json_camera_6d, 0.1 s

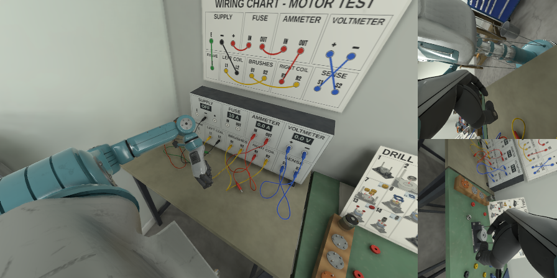R 501 433 215, 39 69 61, -6 -65 76, 11, tips 18 28 106, 17 66 108, 6 43 74. L 9 152 591, 53 64 56, -2 -65 76, 6, tips 18 -32 105, 18 -63 106, 6 -44 73. Base. Head 46 40. Camera 632, 0 -76 -65
{"right": {"position": [0.501, 0.433, 0.215], "rotation": [-0.918, 0.334, 0.214, -0.058, -0.647, 0.761], "gripper": 0.011, "thumb": [0.018, 0.028, 0.106], "index": [0.017, 0.066, 0.108], "middle": [0.006, 0.043, 0.074]}, "left": {"position": [0.009, 0.152, 0.591], "rotation": [-0.845, 0.420, 0.331, -0.023, -0.647, 0.762], "gripper": 0.006, "thumb": [0.018, -0.032, 0.105], "index": [0.018, -0.063, 0.106], "middle": [0.006, -0.044, 0.073]}, "base": [0.000, 0.000, 0.000], "head": [0.798, 0.701]}

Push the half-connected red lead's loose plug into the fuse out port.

{"right": {"position": [0.501, 0.433, 0.215], "rotation": [-0.918, 0.334, 0.214, -0.058, -0.647, 0.760], "gripper": 0.011, "thumb": [0.018, 0.028, 0.107], "index": [0.017, 0.066, 0.107], "middle": [0.006, 0.043, 0.073]}, "left": {"position": [0.032, 0.155, 0.595], "rotation": [-0.805, 0.574, 0.148, -0.306, -0.616, 0.725], "gripper": 0.010, "thumb": [0.017, -0.029, 0.106], "index": [0.018, -0.065, 0.107], "middle": [0.006, -0.044, 0.074]}, "base": [0.000, 0.000, 0.000], "head": [0.797, 0.702]}
